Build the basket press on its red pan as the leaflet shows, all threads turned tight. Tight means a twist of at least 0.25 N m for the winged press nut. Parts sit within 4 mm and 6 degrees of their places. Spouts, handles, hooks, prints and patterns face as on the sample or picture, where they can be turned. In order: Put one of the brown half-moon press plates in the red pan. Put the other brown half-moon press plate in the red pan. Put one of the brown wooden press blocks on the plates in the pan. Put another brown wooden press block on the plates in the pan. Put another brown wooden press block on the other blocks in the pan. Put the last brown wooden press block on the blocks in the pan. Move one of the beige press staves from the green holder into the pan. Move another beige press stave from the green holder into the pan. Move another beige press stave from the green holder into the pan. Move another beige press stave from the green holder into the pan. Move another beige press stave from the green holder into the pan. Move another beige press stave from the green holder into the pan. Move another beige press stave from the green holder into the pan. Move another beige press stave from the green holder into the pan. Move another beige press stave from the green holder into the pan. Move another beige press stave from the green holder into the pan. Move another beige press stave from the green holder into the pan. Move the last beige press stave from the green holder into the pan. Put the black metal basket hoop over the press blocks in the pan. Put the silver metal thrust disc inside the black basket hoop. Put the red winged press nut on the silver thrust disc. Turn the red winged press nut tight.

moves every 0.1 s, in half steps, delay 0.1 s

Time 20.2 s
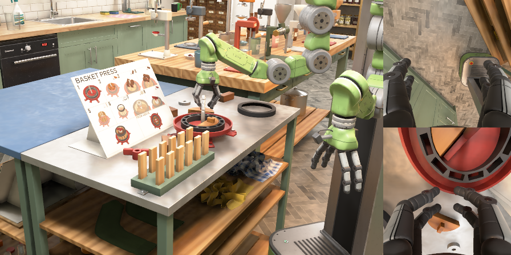C521 R517633680499600496402498482024t518480647i518520647m482520646r482480647e590597688 L606632517500600500466500594126t518574647i518426647m482426647r482574647e647596576

R468500543500516496500
R484498523500508498500
hold
R504498498502500502500
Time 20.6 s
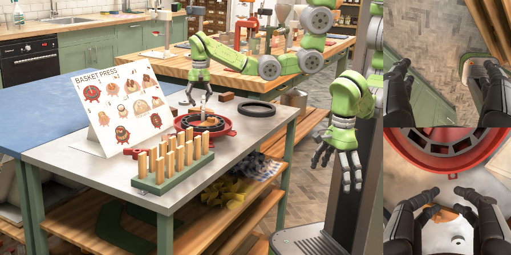C521 R512634686501600496400501490024t518480647i518520647m482520646r482480647e585595690 L606632517500600500466500594126t518574647i518426647m482426647r482574647e647596576

hold
hold
hold
hold
B502502496
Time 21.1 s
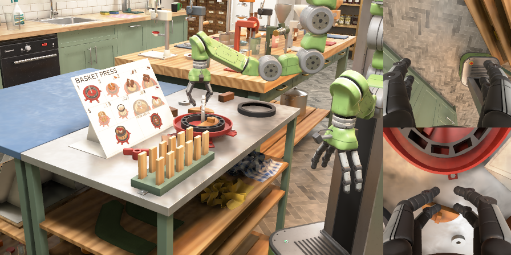C521 R512634686500600497400500490024t518480647i518520647m482520646r482480647e585596690 L606632517500600500466500594126t518574647i518426647m482426647r482574647e647596576

B507508484
B513515467
B520522452
R498500494 B526527441
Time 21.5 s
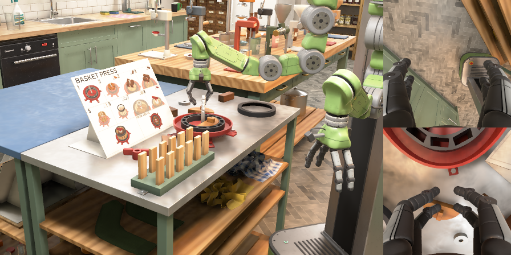C521 R513634691500600497400500497024t518480647i518520647m482520646r482480647e586596690 L595632516500600500472500596126t518574647i518426647m482426647r482574647e638596571

R498500496 B529530434
B529531432
B528529435
B525525443
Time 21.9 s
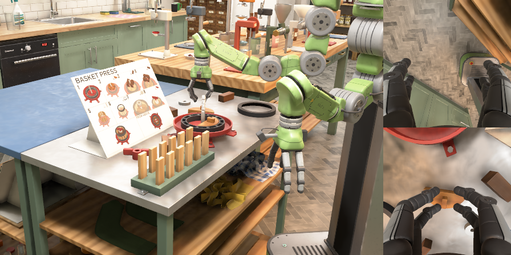C521 R514634701500600497401500514024t518480647i518520647m482520646r482480647e587596689 L566633515500600500489500599126t518574647i518426647m482426647r482574647e620596563

B519520455
B512513471
B505505487
hold
